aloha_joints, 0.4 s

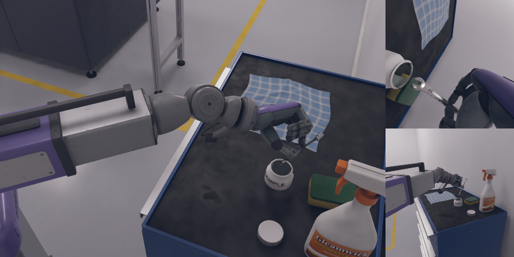R joints -86 92 126 -38 -29 -32, 189 786 142, 79 41 -45, -46 89 0, 0, tips 18 37 103, 19 56 103, 7 33 75, -8 29 68, -17 31 60. Torso joints 687. Camera 557 392 712, -64 27 -72, 38 92 0
[-1.508, 1.603, 0.126, -0.663, -0.507, -0.555, 0.00, 0.018, 0.037, 0.103, 0.019, 0.056, 0.103, 0.007, 0.033, 0.075, -0.008, 0.029, 0.068, -0.017, 0.031, 0.060, 0.687]

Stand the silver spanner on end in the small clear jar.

[-1.519, 1.551, 0.122, -0.739, -0.474, -0.468, 0.00, 0.017, 0.038, 0.102, 0.020, 0.053, 0.101, 0.007, 0.033, 0.075, -0.008, 0.029, 0.066, -0.016, 0.031, 0.061, 0.687]
